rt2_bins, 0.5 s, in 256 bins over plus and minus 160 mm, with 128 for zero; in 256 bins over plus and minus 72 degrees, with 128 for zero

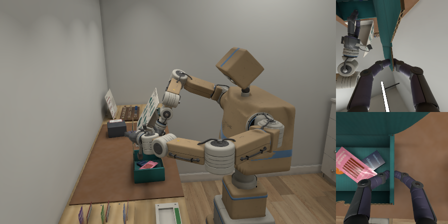R 485 -126 58, 42 1 -91, 1 -100 0, 3, tips 0 -10 145, 0 9 146. L 552 58 245, 32 -93 -17, 94 29 16, 0, tips 0 4 145, 0 -9 145. Base. Camera 487 1186 693, -8 -95 -30, -100 9 -3

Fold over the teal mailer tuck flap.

0 127 128 128 128 128 128 255 128 128 128 128 128 128 112 128 117 147 83 115 255 128 128 128 128 128 128 128 128 128
